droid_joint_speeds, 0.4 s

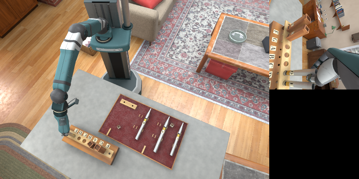R joints 6 48 60 30 -35, 813 -88 260, 15 -37 -92, 93 36 1, 6, tips 15 32 124, 15 61 125, 7 45 63. Torso joints 700. Base. Camera 975 362 1154, -44 -8 -89, -8 100 -5

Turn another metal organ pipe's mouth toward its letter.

[-0.03, -0.17, 0.43, -0.53, -0.59, 1.00, 0.000, 0.000, 0.000, 0.000, 0.000, 0.000, 0.000, 0.000, 0.000, 0.000, 0.000, 0.000, 0.000]
